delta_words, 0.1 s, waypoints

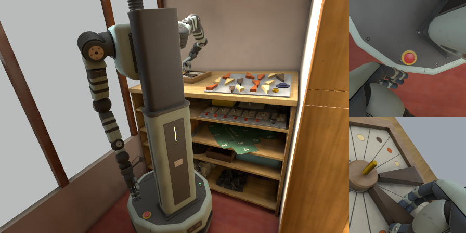R 74 294 1575, 1 100 0, -90 1 44, 24, tips 12 19 105, 20 55 105, 5 57 106, -9 37 47. L -259 725 714, 49 39 -78, 21 -92 -32, 81, tips 13 10 103, 18 -89 104, 3 -90 105, -11 -90 102. Base. Camera 1144, -4 40 91, 99 10 0

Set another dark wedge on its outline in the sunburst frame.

R right 0 open 9t500494500i500506500m500506500r500500501 L right 0 tipaway 0 B500500500
